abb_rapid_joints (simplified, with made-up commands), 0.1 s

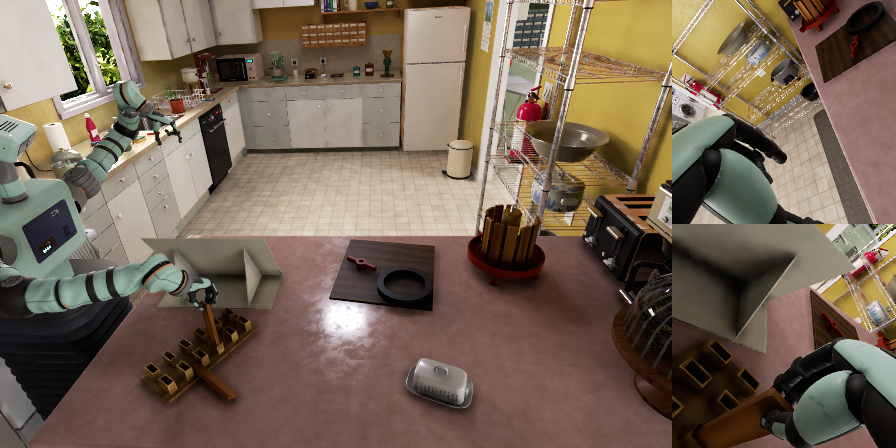R joints 82 51 -68 55 134 -74 -22, 634 -219 176, 0 0 -100, 54 84 0, 6, tips 13 32 104, 20 50 104, 5 50 104. L joints 103 100 -48 114 146 -133 105, 358 351 455, 0 1 -100, -96 -29 0, 39, tips 13 -4 105, 13 -75 105, 5 -36 62. Torso joints 320. Base. Camera 1079 -1009 879, -8 86 -50, 100 7 -5
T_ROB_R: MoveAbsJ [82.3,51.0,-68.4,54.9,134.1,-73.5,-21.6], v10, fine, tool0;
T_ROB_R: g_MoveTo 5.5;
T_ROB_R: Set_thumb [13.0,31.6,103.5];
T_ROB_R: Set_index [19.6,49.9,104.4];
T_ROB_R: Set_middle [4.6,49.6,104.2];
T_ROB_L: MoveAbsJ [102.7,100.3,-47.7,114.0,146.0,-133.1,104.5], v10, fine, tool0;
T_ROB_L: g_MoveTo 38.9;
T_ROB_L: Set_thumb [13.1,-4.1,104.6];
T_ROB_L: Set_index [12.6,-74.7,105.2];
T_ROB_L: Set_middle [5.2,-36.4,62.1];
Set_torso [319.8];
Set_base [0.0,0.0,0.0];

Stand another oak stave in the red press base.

T_ROB_R: MoveAbsJ [82.6,51.0,-68.3,54.6,134.4,-74.1,-21.4], v40, fine, tool0;
T_ROB_R: g_MoveTo 0.0;
T_ROB_R: Set_thumb [15.1,46.8,97.3];
T_ROB_R: Set_index [18.2,42.7,102.1];
T_ROB_R: Set_middle [4.4,42.6,101.2];
T_ROB_L: Set_thumb [13.1,-4.2,104.6];
T_ROB_L: Set_index [12.7,-75.1,105.2];
T_ROB_L: Set_middle [5.2,-36.6,61.9];
